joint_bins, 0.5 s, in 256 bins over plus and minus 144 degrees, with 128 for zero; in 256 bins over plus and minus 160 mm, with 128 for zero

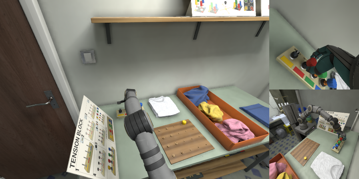R joints -18 49 -29 69 30 33 -12, 670 17 887, -2 0 -100, 100 -6 -2, 29, tips 13 19 105, 21 60 105, 6 60 106. Torso joints 491. Base. Camera 26 135 1482, 80 -22 -56, -27 -96 0

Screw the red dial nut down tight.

143 138 145 109 130 148 95 92 128 128 128 128 128 128 128 128 128 128 128 128 128
